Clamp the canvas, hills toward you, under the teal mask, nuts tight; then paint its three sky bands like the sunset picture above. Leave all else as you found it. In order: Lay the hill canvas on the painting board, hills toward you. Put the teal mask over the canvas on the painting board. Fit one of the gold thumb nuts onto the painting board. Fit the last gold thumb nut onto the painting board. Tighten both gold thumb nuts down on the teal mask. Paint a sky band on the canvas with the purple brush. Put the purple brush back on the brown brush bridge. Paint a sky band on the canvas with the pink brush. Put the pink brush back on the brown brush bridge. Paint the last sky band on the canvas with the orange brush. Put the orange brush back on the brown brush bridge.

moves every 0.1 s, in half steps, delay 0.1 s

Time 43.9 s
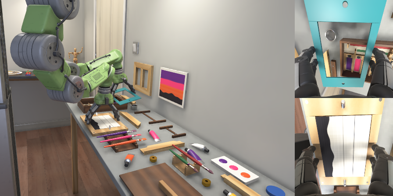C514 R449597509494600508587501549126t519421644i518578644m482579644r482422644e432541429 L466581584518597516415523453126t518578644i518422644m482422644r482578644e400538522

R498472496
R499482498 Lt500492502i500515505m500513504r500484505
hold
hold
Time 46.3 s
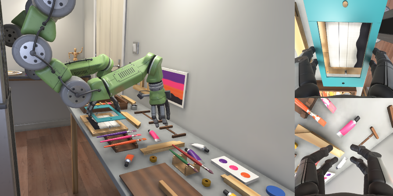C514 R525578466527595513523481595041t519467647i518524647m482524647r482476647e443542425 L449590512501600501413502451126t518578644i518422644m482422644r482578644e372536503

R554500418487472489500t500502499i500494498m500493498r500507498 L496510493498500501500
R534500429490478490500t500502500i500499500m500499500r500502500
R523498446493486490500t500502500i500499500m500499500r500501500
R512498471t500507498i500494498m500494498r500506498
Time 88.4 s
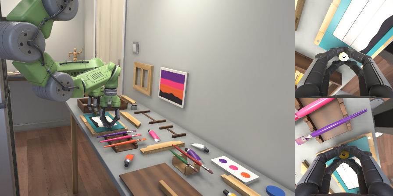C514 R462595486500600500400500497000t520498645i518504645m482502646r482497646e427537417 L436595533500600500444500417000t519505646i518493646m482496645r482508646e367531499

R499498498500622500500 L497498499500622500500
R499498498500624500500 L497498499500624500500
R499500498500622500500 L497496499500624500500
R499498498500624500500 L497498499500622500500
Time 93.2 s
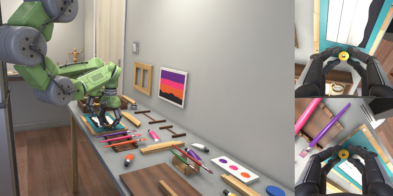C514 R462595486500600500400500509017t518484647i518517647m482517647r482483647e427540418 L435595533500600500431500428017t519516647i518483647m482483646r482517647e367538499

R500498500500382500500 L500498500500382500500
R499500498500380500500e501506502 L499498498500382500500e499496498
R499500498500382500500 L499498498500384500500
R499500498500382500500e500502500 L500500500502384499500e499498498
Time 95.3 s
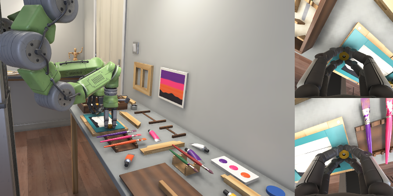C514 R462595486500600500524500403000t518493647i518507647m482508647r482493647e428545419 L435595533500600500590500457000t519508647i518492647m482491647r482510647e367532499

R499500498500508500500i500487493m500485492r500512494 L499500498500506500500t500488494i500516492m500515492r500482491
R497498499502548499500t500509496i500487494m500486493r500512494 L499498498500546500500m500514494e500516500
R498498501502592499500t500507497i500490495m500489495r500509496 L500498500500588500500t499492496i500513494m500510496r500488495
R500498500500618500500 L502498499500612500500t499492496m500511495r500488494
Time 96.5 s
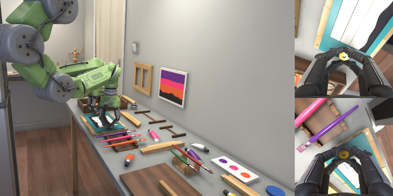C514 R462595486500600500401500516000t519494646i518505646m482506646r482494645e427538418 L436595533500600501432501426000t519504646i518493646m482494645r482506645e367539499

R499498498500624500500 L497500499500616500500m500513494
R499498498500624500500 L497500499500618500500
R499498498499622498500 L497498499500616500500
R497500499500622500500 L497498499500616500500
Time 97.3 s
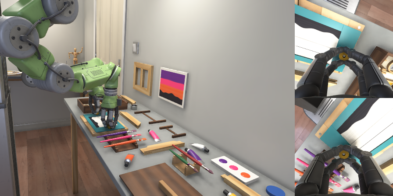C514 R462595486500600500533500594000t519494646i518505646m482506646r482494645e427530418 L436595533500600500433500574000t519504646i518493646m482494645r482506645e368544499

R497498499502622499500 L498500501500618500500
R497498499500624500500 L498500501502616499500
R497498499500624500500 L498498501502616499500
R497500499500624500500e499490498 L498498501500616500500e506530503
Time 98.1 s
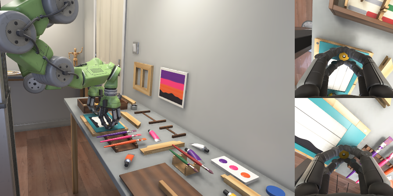C514 R462595486500600500587500450000t519494646i518505646m482506646r482494645e427525418 L435595533500600500580500560000t519504646i518493646m482494645r482506645e369552500

R498498501500616500500 L500500500500616500500
R498498501500574500500 L500500500500616500500
R497498499500530500500 L500498500500610500500
Rt500509496i500486494m500485493r500512494 L500500500500572500500
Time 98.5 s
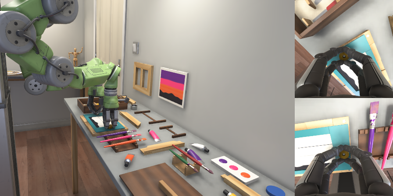C514 R462595486500600500539500408000t519494646i518505646m482506646r482495645e427525418 L435595533499600500598501482000t519504646i518493646m482494645r482506645e370554500

Rt500510495i500485492m500484492r500514493
hold
hold
R498498501500494500500t499505498i500494497m500493497r500506498e500508500 L500498500499494498500t499494497i500513494m500510496r500489495
R498498501500486500500t500499501i500502501m500501501r500498501e499514498 L500498500499486498500t499505499i500500498m500498499r500501498
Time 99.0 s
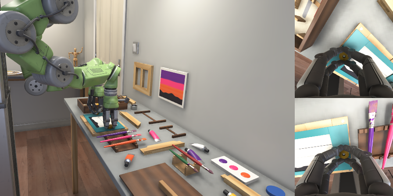C514 R462595486500600500538500407000t519494646i518505646m482506646r482495645e427525418 L435595533499600500592501461000t519504645i518493646m482494645r482506645e370555500

R497498499500472500500t500493501i500508501m500507501r500492501e499522498 L500498500500470500500t499517501i500487500m500485501r500515501
R499500498500454500500t500488500i500513500m500512500r500487500e499534498 L500498500500454500500t499519501i500481501m500481502r500519501e503496501
R499500498500422500500t500483499i500520499m500519499r500483500 L500498500500428500500t500516501i500480502m500481502r500521502
R499500498500394500500t500487500i500518500m500515500 L497500499500406500500i500489501m500491501r500512501
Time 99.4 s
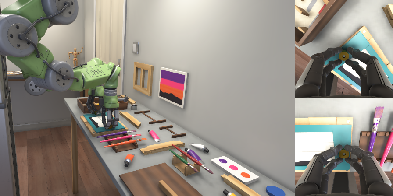C514 R462595486500600500555500416008t519487647i518512646m482512647r482488646e427529417 L436595533500600500598500479018t518518646i518484646m482483646r482516646e370555500

R499498498500380500500i500509500m500509500 L498500496500394500500t500503500i500497500r500504500
R500500496500378500500m500503500 L500500496500394500500r500499500
R502500492500378500500i500499500 L506498494500394500500
R503500489500376500500 L509498495500392500500t500499500
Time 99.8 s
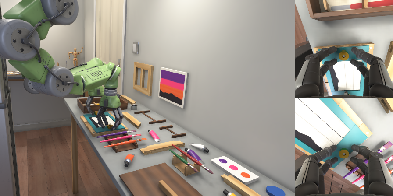C514 R462595486500600500598500481036t519474647i518527646m482526647r482475646e427533417 L436595533500600500588500548036t519526646i518474647m482474647r482527646e369552500

R509498491500376500500 L511500496500392500500
R513498495500376500500 L513500500500394500500
R516500500500376500500 L513498507500394500500
R515500503500378500500 L510498510500392500500
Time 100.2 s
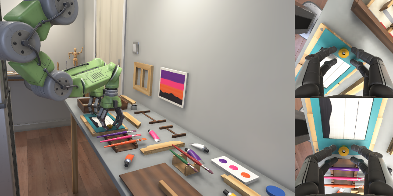C514 R464595484500600500577500564036t519474647i518526646m482526646r482475646e426536417 L438595533500600500530500595035t519525646i518474646m482474647r482525646e370549501

R512500509500378500500 L505498513500392500500
R508500514500376500500 L500500513500400500500
R501498518500376500500 L499500510500436500500
R493498517499376498500
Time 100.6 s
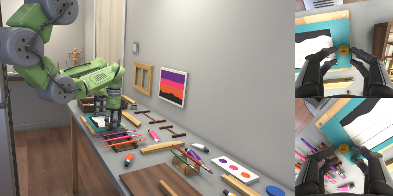C514 R466595486500600500500500600036t519474647i518526646m482526646r482475646e428539419 L439595535500600500457500590035t519525646i518474646m482474647r482525646e372546501

R491498516499378498500 L497498499502496499500
R487500514500386500500
R490498507501426502500
R496500500500470500500
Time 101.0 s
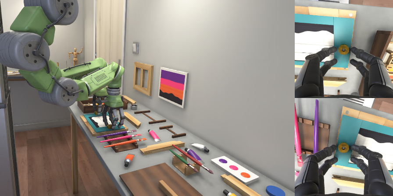C514 R465595490500600500424500565036t519474647i518526646m482526646r482475646e429542422 L439595536500600500447500585035t519525646i518474646m482474647r482525646e372546501

hold
hold
R500498500t500504500i500498500m500497500r500502500 L500500500t500498500i500503500m500503500r500498500
Rt500509500i500492500m500492500r500508500 L502500499500502500500t500492500i500508500m500508500r500492500
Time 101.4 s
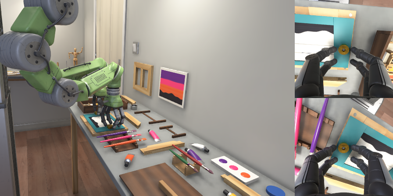C514 R464595490500600500416500555036t519474647i518526646m482526646r482475646e429543422 L439595536500600500447500585035t519525646i518474646m482474647r482525646e372546501

R502500499500508500500t500512499i500489500m500488500r500511500 L502500499500508500500t500488500i500512500m500512500r500488500
R503500496500522500500t500506500i500489500r500510500 L502498495500520500500t500497499i500505499m500505499r500495499
R505500493500556500500t500500499i500501500m500495500r500505500 L501498490500556500500t500490495i500517493m500516493r500485493
R508500486500590500500t500507497i500492497m500494497r500506497 L503500485500592500500t500479489i500530484m500527485r500473485
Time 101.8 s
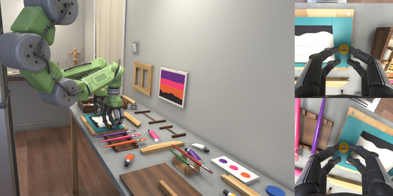C514 R465595490500600500423500563022t519481648i518519647m482515647r482485646e429542422 L440595535500600500457500590023t519520647i518480647m482484646r482516646e372546501

R509500484500608500500t500519492i500477489m500480490r500519490 L501500481500612500500t500473486i500537479m500532481r500468481
R505498484502612499500t500528487i500463480m500469481r500531481 L497498481500616500500t500475487m500522487r500478487
R502498483502612499500t500529485i500460477m500472482r500528482 L493498483500616500500t499473487i500538479m500523487r500478487
R498498483500606500500m500475484r500525484 L491498484500608500500
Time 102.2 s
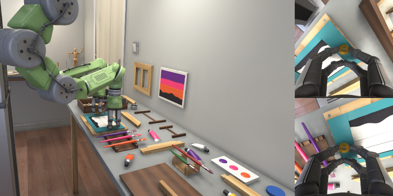C514 R467595486500600500487500599021t518483646i518519646m482505642r482495642e428539420 L440595532500600500532500595019t519517645i518482646m482495641r482505640e371548501

R499498489500570500500r500525485 L493498490500570500500
hold
hold
L498498501501502502500
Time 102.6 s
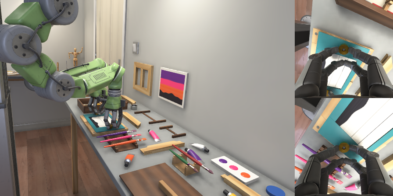C514 R467595485500600500527500596021t518483646i518519646m482505642r482495642e427537418 L439595530500600500567500574020t519517645i518481646m482495641r482505641e370549501

hold
hold
R495498496500536500500 L493498495500546500500
R491498491500572500500 L486498492499592498500
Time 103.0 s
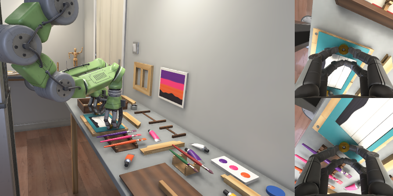C514 R467595484500600500529500596020t518483646i518519646m482505642r482495642e427537418 L439595530499600500569500573020t519517645i518481646m482495641r482505641e370549501

R486498492500588500500 L482498492499614498500
R485498492502584499500 L478498498502608499500
R487498498500554500500i499462478 L483498507503572501500t500477488r500477487
R494498501500522500500i499461478
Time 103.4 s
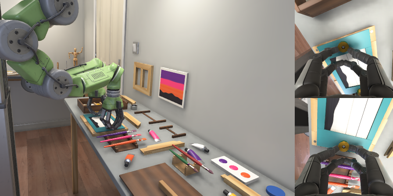C514 R466595481501600500576499565018t517484646i518518646m482505642r482495642e426534416 L436595527500600500600500508015t517514645i518482646m482495641r482505641e367551500

Rt501526487i499461478
Rt501525487i499461478 L500498521
Ri498462478 L499498519t501484492i500527486m500518490r500482490
Ri498462478 L499498510t500494498i500510496m500506497r500494497
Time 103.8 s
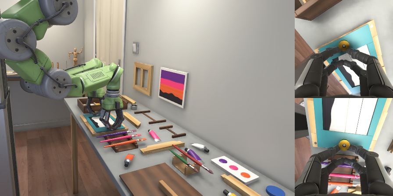C514 R466595481501600500579499561016t518485646i518518646m482505642r482495642e426534416 L436595526500600499600500502012t517513644i518485646m482495641r482505641e366551500

Ri498462478 L500498500t500501500i500499500m500499500r500501500
Ri498462478 L499498498500500500500t500501500r500501500
Ri498462478 Lt500502500i500499500m500499500r500501500
Rt500527486i500463479 Lt500502500i500499500m500499500r500502500
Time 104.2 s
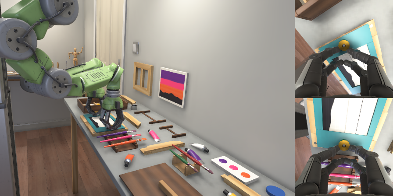C514 R466595481501600499579500561016t518485646i518517646m482505642r482495642e426533416 L436595526499600500600501502016t517515645i518482646m482493642r482507642e366551500

Lt500506500i500495500m500492501r500508501
L499492503t501510501i500490500m500485503r500514503
L499484503i500492500m500485503r500515503
Re505508504 L497476504t501505501m500488503r500512503e505498502
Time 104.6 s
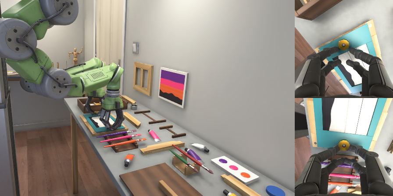C514 R466595481500600500579500561016t517485646i518517646m482505642r482495642e426534416 L436594526499600500600501502031t518523645i518476646m482483644r482517644e366551500

L496472502t501502501m500493502e505494502
Re502510504 L496480502m500496501r500504501
Lt500501501r500502501
Lt500501500
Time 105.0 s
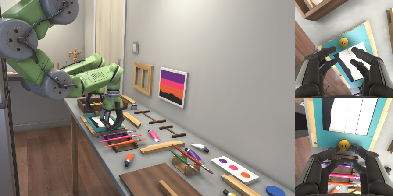C514 R466595481500600500579500561016t517485646i518517646m482505642r482495642e426534416 L436589525499600500600501502037t519526646i518473646m482474646r482526646e367550501

Lm500499500
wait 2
L497502504
L497502506
hold
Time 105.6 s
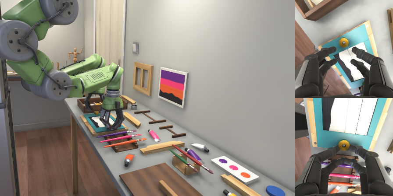C514 R466595481500600500579500561016t517485646i518517646m482505642r482495642e426535415 L436590526499600500600501502038t519527646i518473646m482473646r482527647e367550501

hold
hold
Rt501514494i500479491m500487493r500513493 L498504505500486500500t500498500i500502500m500503500r500497500
Rt500499500i500499500m500499500r500501500 L501508511500472500500t500492498i500511497m500511497r500488497
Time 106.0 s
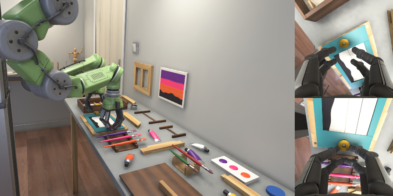C514 R466595481500600500579500561016t517485646i518517646m482505642r482495642e426535415 L436590526499600500600501503038t519527646i518473646m482473646r482527647e367550500

Ri500501500m500501500r500499500 L502508512500464500500t500498500i500503500m500504500r500496499
Rt500499500i500501500m500501500r500499500 L504508511499464498500t500501501i500499501m500498501r500502501
R497500506500492500500t500500499i500501499m500501499r500499499 L502512512502466499500r500506501
R499500503500482500500t500500499i500501500m500502500r500498500 L503514510502468499500r500504501
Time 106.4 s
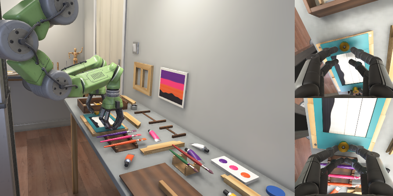C514 R465595482500600500579500562024t517480647i518520646m482508643r482493643e426535416 L437592528500600500596501528032t519524647i518477646m482477646r482523646e368550501

R502500504500468500500t501494499i500507500m500512502r500488502 L503516505500480500500
R505500504500456500500t501493499m500514503r500485503 L501518502500492500500i500499500
R507500508500436500500t501494500m500513503r500486503 L500512500
R506500511500420500500t501499500i500501500m500508502r500491502
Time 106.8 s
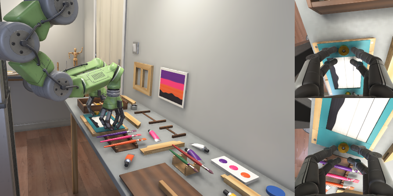C514 R466595483500600500560500580036t518474646i518526646m482518645r482482644e426536417 L437595530499600500592501539034t519525647i518475647m482475647r482525647e369551501

R502500512500410500500t500501501m500505502
R500500513500408500500i500499500m500503501
R500500513500408500500
R500500512500414500500r500499501
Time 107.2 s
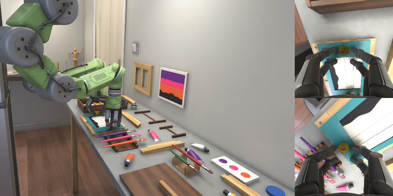C514 R467595486500600500501500600036t518474647i518526646m482525647r482476646e428538419 L437596530500600500592500539034t519525647i518475647m482475647r482525647e369551501

R498498508500446500500
R498500501500480500500
hold
R499500498500500500500
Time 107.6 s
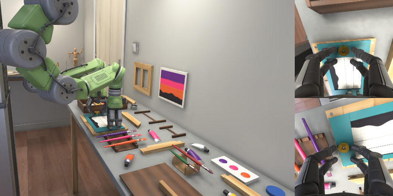C514 R467595488500600500469500595035t518474647i518526646m482525647r482475647e429540421 L437596530499600500592500539034t519525647i518475647m482475647r482525647e369551500

hold
hold
L501498497
L502498495
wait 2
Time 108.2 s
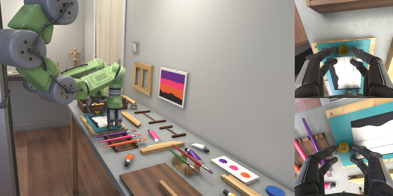C514 R467595488500600500469500595035t518474647i518526646m482525647r482475647e429540421 L438595529500600500592500539034t519525647i518475647m482475647r482525647e369551501

hold
Rt500506500i500495500m500494500r500506500 L497500499t500494500i500506500m500506500r500494500
Rt500511500i500490500m500489500r500512500 Lt500488500i500511500m500512500r500489500
R499500498500508500500t500511500i500489500m500489500 L496500497500508500500t500496500i500503500m500503500r500497500
R500500496500516500500t500503499i500496499m500496498r500505498 L495500498500516500500t500492497i500511496m500511496r500489496
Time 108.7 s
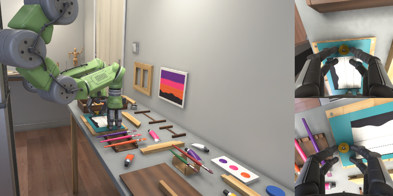C514 R467595488500600500469500595026t518480647i518522646m482521647r482479647e429540421 L437595529500600500592500539025t519520647i518479647m482480647r482521647e368551501

R500500496500522500500t500512493i500483492m500485492r500515492 L495500498500522500500t500482491i500525488m500523488r500477488
R500500496499526498500t500522488i500469483m500473484r500527484 L495500498500526500500t500472486i500537480m500534480r500465480
R500498496499530498500t500519491i500472487m500479489r500521489 L495498498500530500500t500473486i500536480r500473484
R500496496502528499500t501512495i500483493m500495498r500505498 L495498498500528500500t500472486i500538480m500523487r500477487
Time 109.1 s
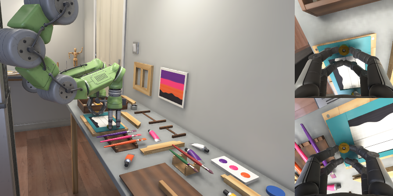C514 R467596487500600500483500599020t518482646i518519645m482506641r482495641e428539420 L437596529499600500597500525020t519518646i518482646m482495641r482505640e368551500

R501496497502518499500t501513495i500482493m500494498r500506498 L495498498500518500500
R499498498t501516493i500478490m500490495r500510495
R497498499500502500500t501519492i500474488m500486493r500514493 Li500537479m500523486
Rt501521490i500470485m500483491r500517490
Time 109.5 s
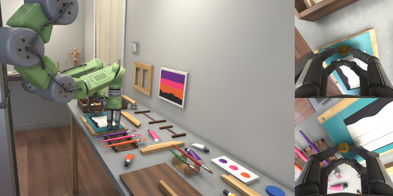C514 R467596486501600500496500600020t518482646i518518645m482506641r482494641e428538420 L436596529499600500599501512019t520518646i518482646m482495641r482505641e367552500

Rt501525487i500465481m500479487r500522486
hold
R499498498500506500500t501527487i500463480m500477486r500524486 L497498499502506499500
R497498495500530500500 L495498498499530498500
R498498492500552500500 L490498499499552498500
R498498492500542500500 L493498499500542500500
